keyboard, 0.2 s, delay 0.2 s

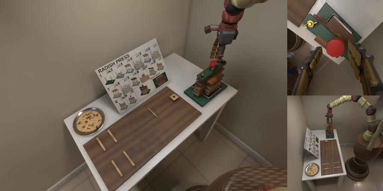R 331 553 654, -1 100 1, 15 -1 99, 62. Camera 801, -6 78 62, 100 8 0

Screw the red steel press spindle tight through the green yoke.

> r19 s30 z28
